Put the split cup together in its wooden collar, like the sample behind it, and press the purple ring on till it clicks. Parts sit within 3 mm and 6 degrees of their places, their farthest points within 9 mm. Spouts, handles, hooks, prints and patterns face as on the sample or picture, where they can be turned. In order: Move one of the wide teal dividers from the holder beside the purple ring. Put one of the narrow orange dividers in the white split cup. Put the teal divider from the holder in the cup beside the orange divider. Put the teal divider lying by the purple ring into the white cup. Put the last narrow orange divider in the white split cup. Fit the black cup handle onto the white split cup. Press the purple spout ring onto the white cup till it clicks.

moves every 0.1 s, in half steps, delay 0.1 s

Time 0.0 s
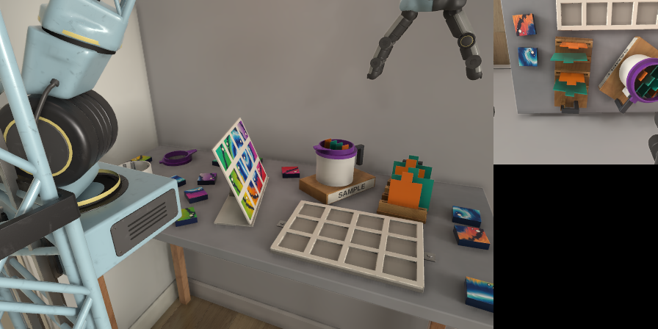C522 R591520423499600500413499550152t500408676i530590678m500590678r470590678e489422377

hold
Ri500503499r500503499
Ri500513494r500513494
Ri500520490r500520490
Ri500528483r500528483
Ri500522485r500522485
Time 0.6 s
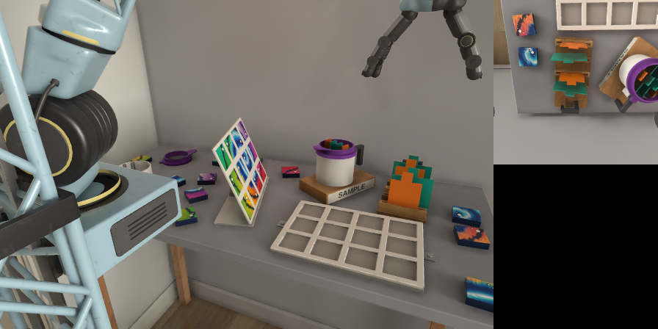C522 R591520423500600500413499550152t500408676i530605671m500590678r470605671e489422377

Ri500512491r500512491
Ri500506494r500506494
hold
hold
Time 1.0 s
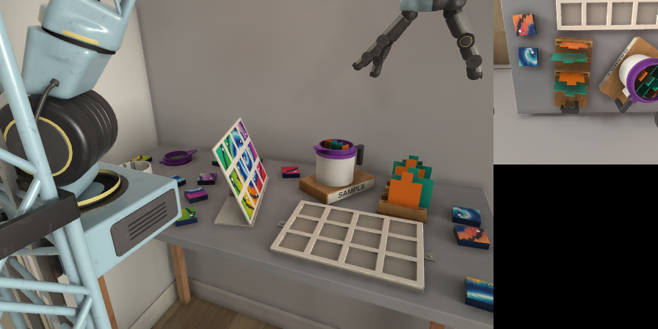C522 R591520423500600500413499550152t500407676i530621660m500590678r470621660e489422377

R500502500500504500500t500504500m500497500
R500508500500510500500t500507500m500493500
R500508500500510500500t500510500m500490500
Rt500510500m500490500
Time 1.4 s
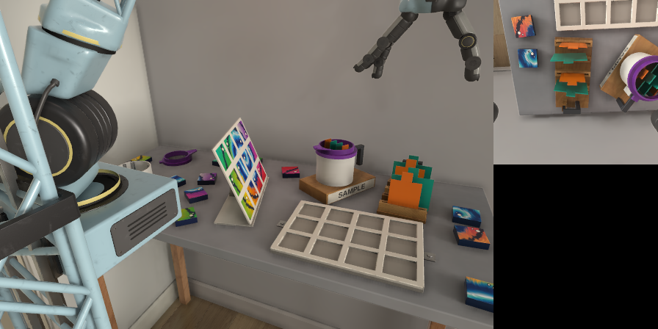C522 R591521423500600500416499554149t500413676i530619662m500585679r470619662e489422377

Rt500510499m500490499
Rt500508499m500490499
Rt500507499m500489499
Rt500506500m500489500
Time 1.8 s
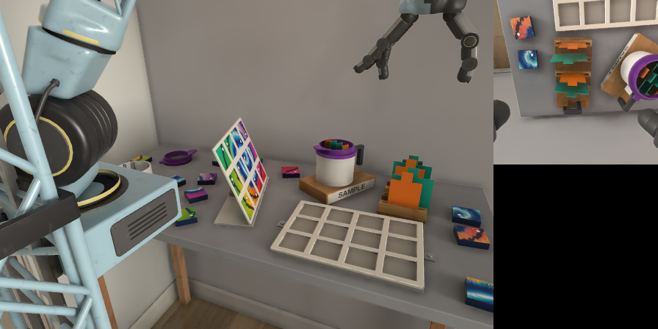C522 R591521423500600500416499554124t500424676i530619662m500571678r470619662e489422377

Rt500507500m500489500
Rt500507500m500489500 B493500500
Rt500508500m500489500 B479500500
Rt500509500m500489500 B462500500
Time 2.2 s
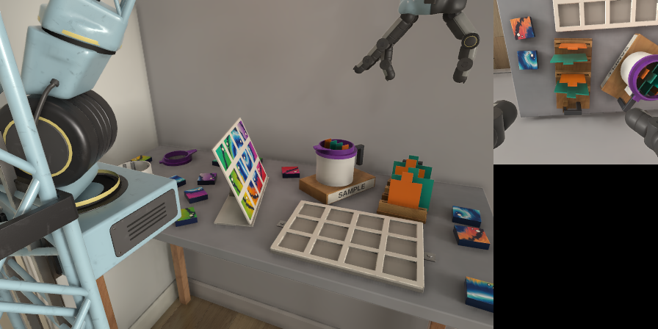C522 R591522422499600500416499554104t500431676i530619662m500558678r470619662e489422376

Rt500509500m500488500 B450500500
Rt500509500m500488500 B445500501
Rt500509500m500488500 B447500501
Rt500509500m500488500 B457500501
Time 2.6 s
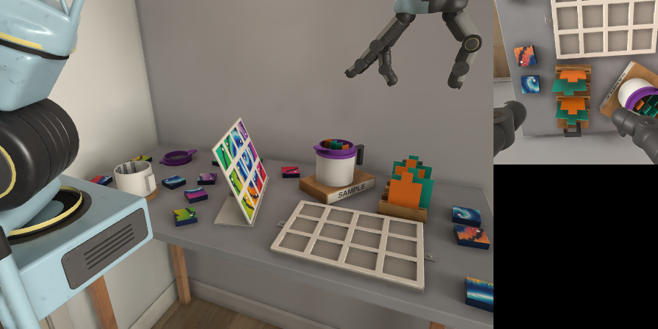C522 R580521404500600500416499554080t500440676i530619662m500544678r470619662e480422361

Rt500509500m500490500 B472500500
Rt500509500m500495500
Rt500511500m500497500
R501502503t500512500
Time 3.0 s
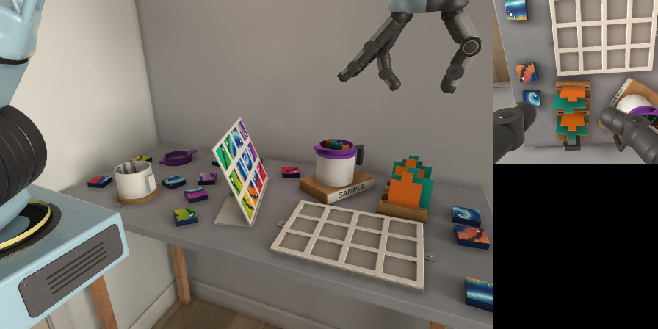C522 R575521396500600501416499554060t500450676i530619662m500534678r470619662e473422350

Rt500512500
Rt500502500m500496500
Rt500509498i500503497m500483496r500503497
Rt500502499i500506495m500500501r500506495
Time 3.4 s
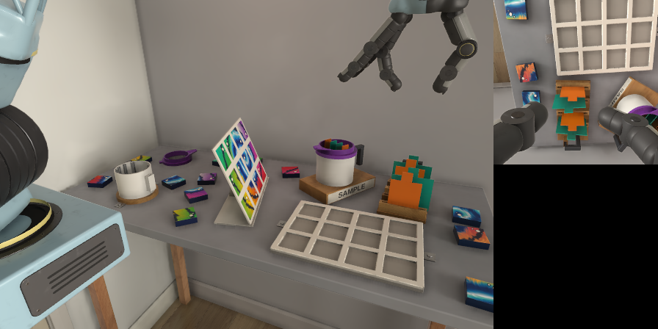C522 R576522396500600500416499554048t500460676i530619662m500531678r470619662e474422350

Ri500506495m500501500r500506495
Rt500502501i500505496m500509502r500505496
Ri500503497r500503497
hold
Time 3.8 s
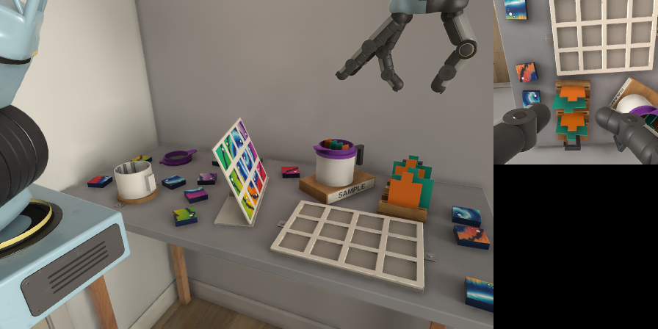C522 R576522396500600500416499554043t500464676i530623658m500530678r470623658e474422350

R501500498t500501500
R502500497 B500500501
R500500496 B500500502
R500500496 B500500504
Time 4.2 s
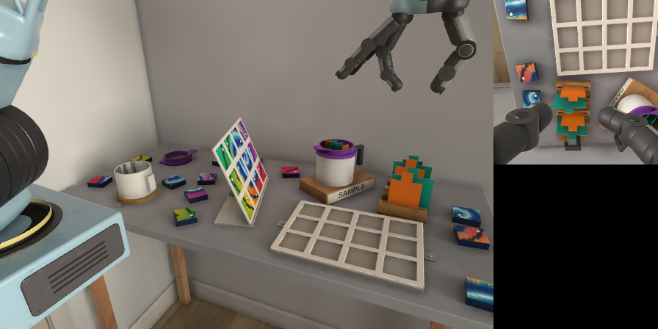C522 R576522396500600500416499554044t500465676i530625657m500532678r470625657e474422350

R500498496500502500500 B500500505
R501500494 B500500506
R504500490500502500500 B500500507
R505500489500502500500 B500500508
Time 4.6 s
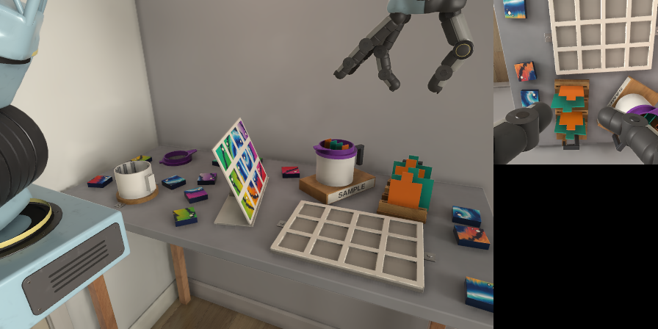C522 R575522397499600500416499554044t500465676i530625657m500532678r470625657e473422351

R507498485 B500500509
R506500483500502500500 B500500509
R507500481500504500500 B500500510
R508500479500504500500 B500500512
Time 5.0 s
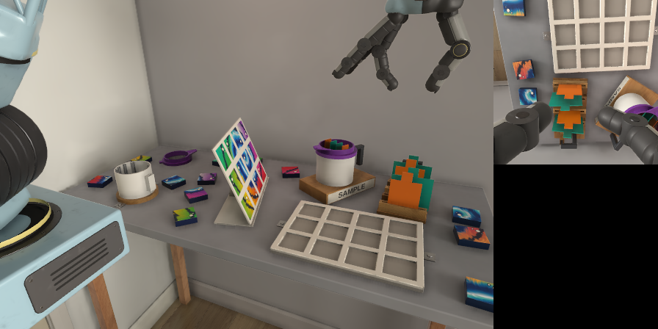C522 R575522398499600501415499553044t500465676i530625657m500532678r470625657e473422352

R509500478500504500500 B500500513
R509500475500504500500 B500500514
R511500471500506500500 B500500514
R513498468500506500500 B500500515
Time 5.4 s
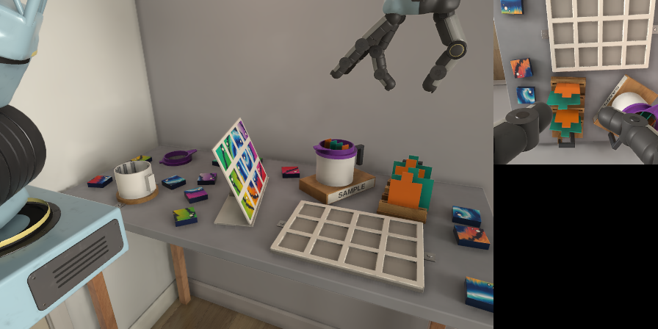C522 R574522400499600501415499552044t500465676i530625657m500532678r470625657e473422353

R512498465500506500500 B500500516
R513500464500506500500 B500500517
R513500464498506499500 B500500518
R516500463498506499500 B500500519
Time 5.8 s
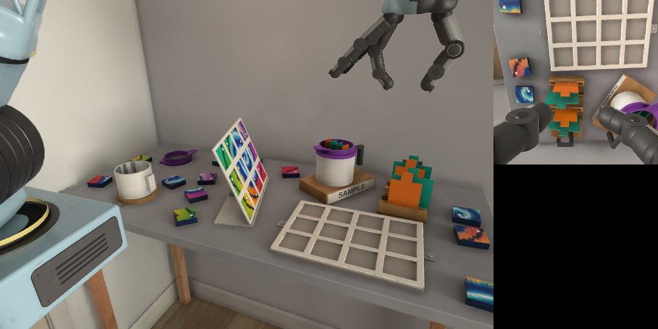C522 R574522401499600501415499552044t500465676i530625657m500532678r470625657e472422354

R515500460500506500500 B500500520
R518500457500506500500 B500500520
R519500455500508500500 B500500521
R520498453500508500500 B500500522
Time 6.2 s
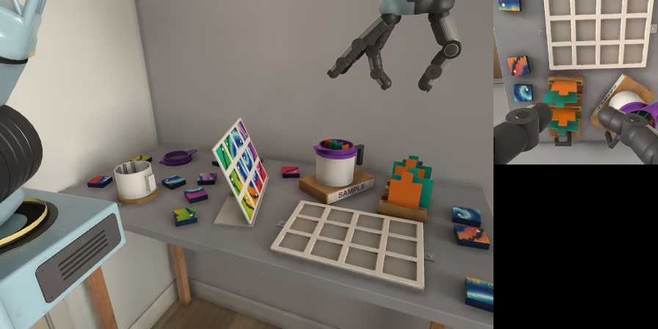C522 R573522402499600500414499551044t500465676i530625657m500532678r470625657e472423355

R519500451500508500500 B500500523
R520500449500508500500 B500500523
R520500449500510500500 B500500523
R521500447500510500500 B500500524
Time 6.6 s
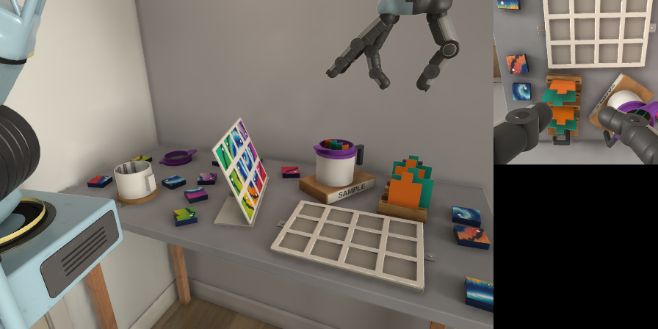C522 R573522403499600501414499551044t500465676i530625657m500532678r470625657e471423356

R522500446500510500500 B500500524
R522500446498508499500 B500500525
R523500444498508499500 B500500525
R522500443500510500500 B500500526
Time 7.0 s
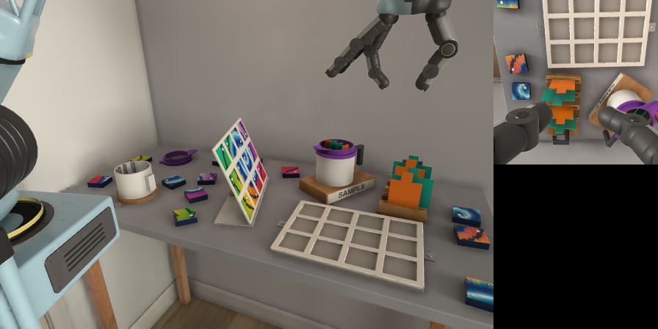C522 R573522403499600500414499550044t500465676i530625657m500532678r470625657e470423358

R523500441500510500500 B500500526
R524500439500510500500 B500500526
R524500442500510500500 B500500527
R525500440500510500500 B500500527
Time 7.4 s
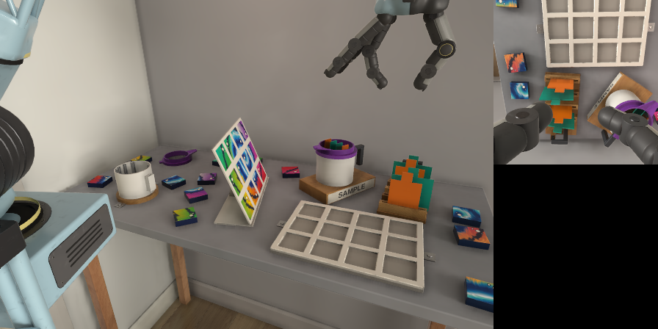C522 R572522404499600501413499550044t500465676i530625657m500532678r470625657e469424359

R525498440500510500500 B500500527
R525498438498512499500 B500500527
R526500436498512499500 B500500527
R525500438500510500500 B500500527
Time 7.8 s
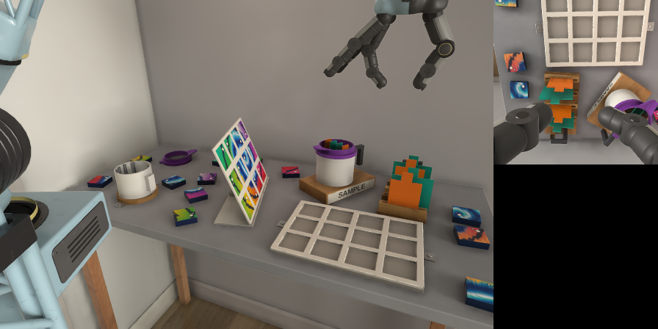C522 R572522405499600500414499550044t500465676i530625657m500532678r470625657e469424361

R526500436500510500500 B500500527
R526500436500510500500 B500500528
R526500439500510500500 B500500527
R526498439500510500500 B500500527
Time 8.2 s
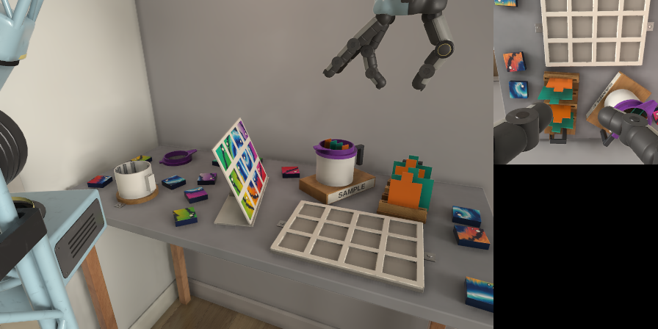C522 R572522405499600501413499550044t500465676i530625657m500532678r470625657e468424362

R526498436498512499500 B500500527
R526500436498512499500 B500500527
R525500438500510500500 B500500526
R526500436500510500500 B500500526
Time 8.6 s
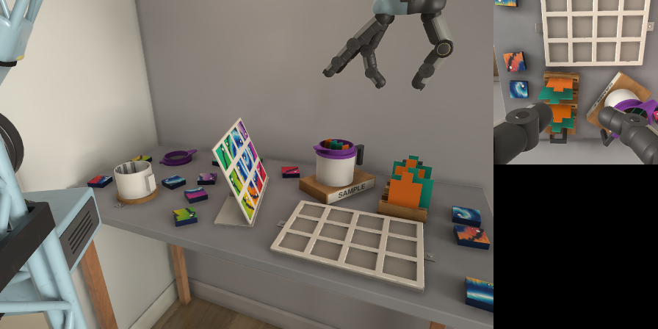C522 R572522405500600500413499550044t500465676i530625657m500532678r470625657e467425363

R525500438500510500500 B500500526
R524500439500510500500 B500500525
R524500442500510500500 B500500525
R525500440498510499500 B500500525
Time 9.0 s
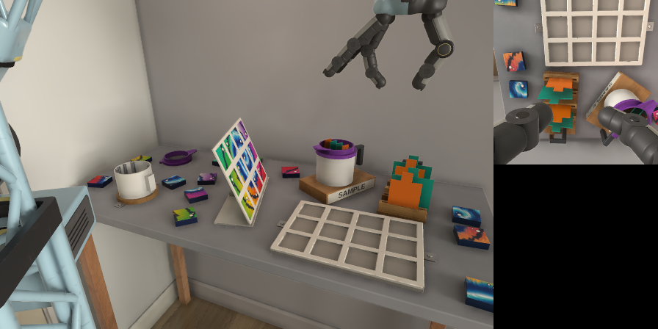C522 R572522405499600501413499550044t500465676i530625657m500532678r470625657e467426364

R524500442498510499500 B500500524
R523500444500510500500 B500500523
R524500442500510500500 B500500523
R522498446500510500500 B500500522
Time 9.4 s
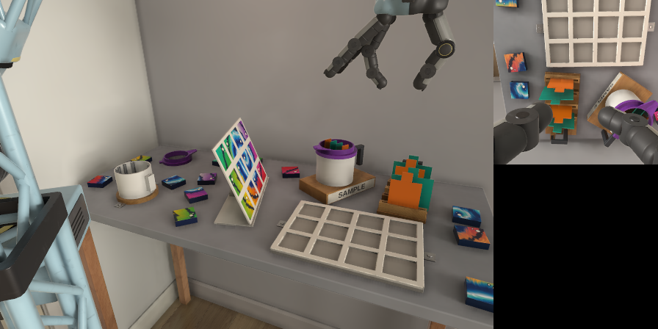C522 R572522404499600501413499550044t500465676i530625657m500532678r470625657e467426365

R521498447500510500500 B500500522
R521500447500508500500e509502478 B500500521
R520500449500508500500 B500500520
R520500449498508499500 B500500519
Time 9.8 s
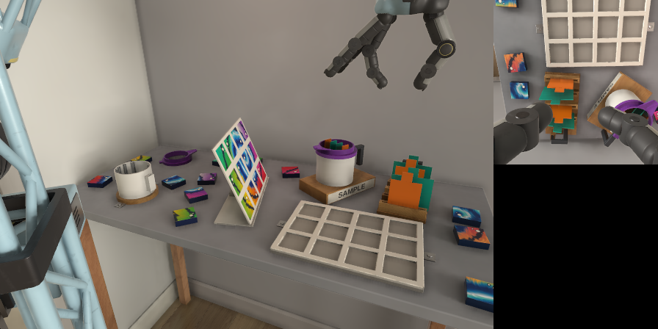C522 R572522404499600501413499550044t500465676i530625657m500532678r470625657e466427365

R520498453500508500500 B500500519
R519500455500508500500 B500500518
R518500457500508500500 B500500517
R518500457498508499500 B500500516
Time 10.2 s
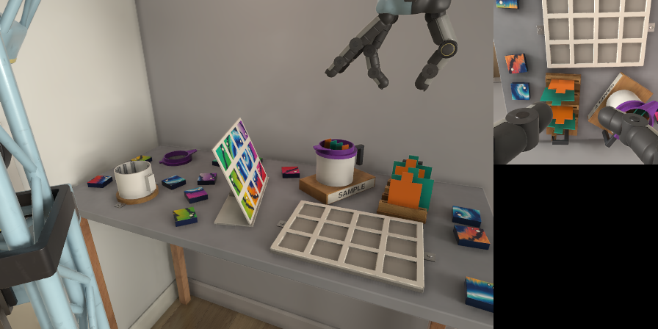C522 R573522403499600501414499551044t500465676i530625657m500532678r470625657e466427365

R517498458500506500500 B500500516
R516500463500506500500 B500500515
R515500465500506500500 B500500514
R515500465500506500500 B500500512
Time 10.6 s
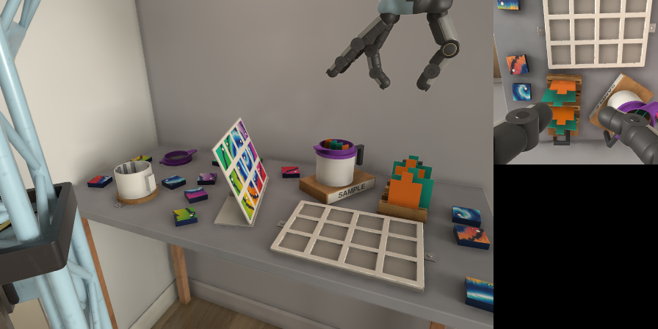C522 R573522403499600501414499551044t500465676i530625657m500532678r470625657e466428366

R512500465500506500500 B500500511
R513500468500506500500 B500500510
R510500473 B500500510
R510500476500504500500 B500500509
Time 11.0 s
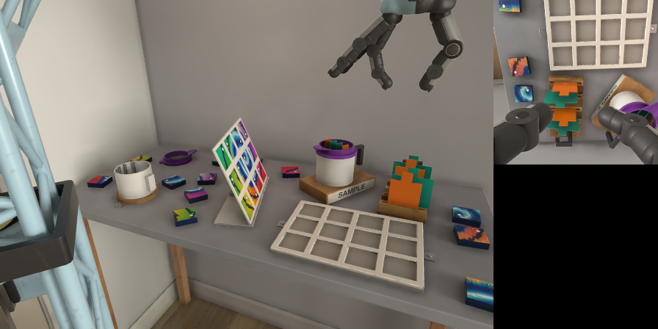C522 R574522401499600501415499552044t500465676i530625657m500532678r470625657e466428366

R509500478500504500500 B500500508
R507500481 B500500506
R506500483498502499500 B500500505
R506498483498504499500 B500500504
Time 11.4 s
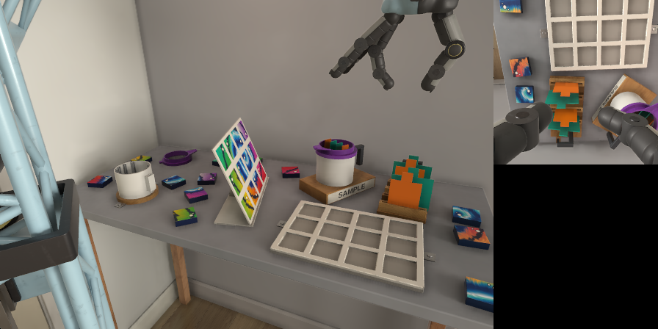C522 R574522400499600501414499552044t500465676i530625657m500532678r470625657e466428366

R504498486 B500500504
R505500489
R504500490
R504500490500502500500
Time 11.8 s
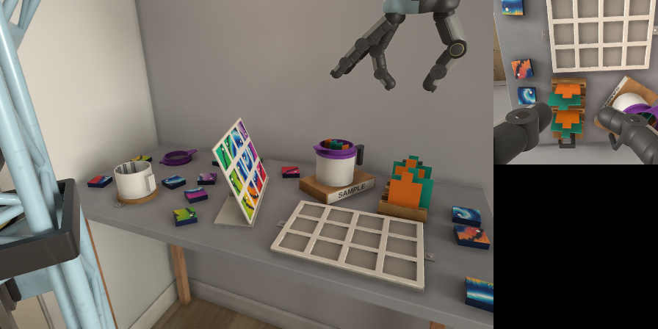C522 R574522399500600500415500553044t500465676i530625657m500532678r470625657e466428366

hold
R500498496
hold
R501500498
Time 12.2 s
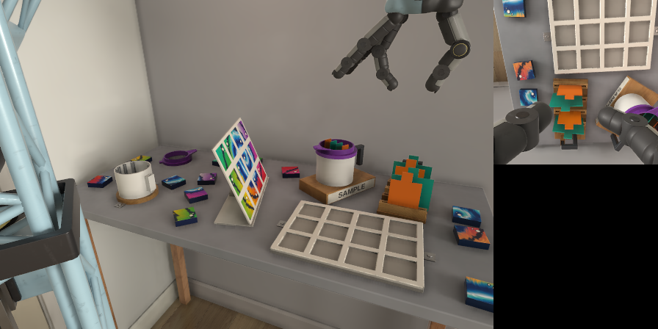C522 R575522398499600500415500553044t500465676i530625657m500532678r470625657e466428365

hold
hold
hold
R504504505500512500500
R507510511500528500500
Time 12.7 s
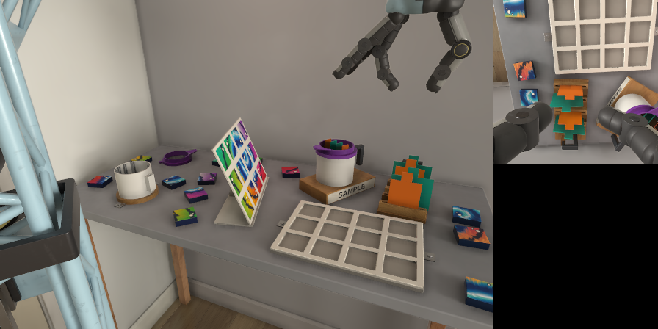C522 R575522398499600500416500554044t500465676i530625657m500532678r470625657e467428365

R514522523500552500500
R520528532500572500500
R524534536500584500500
R528536539501588498500
